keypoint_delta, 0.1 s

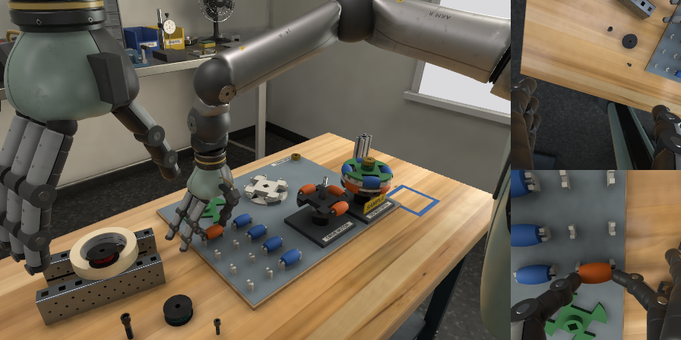R -89 457 580, -3 100 -2, -76 -3 -65, 33, tips 0 -25 144, 23 82 143, 0 25 148, -23 88 140. L -136 176 262, 0 100 0, 58 0 81, 126, tips 0 76 145, 23 -74 147, 0 -74 147, -23 -74 147. Base. Camera 513, 0 49 87, 100 0 0

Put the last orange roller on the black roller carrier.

R512471501487499494516500505t500524491i500496502m500459479r500499501 L501500499 B500500500
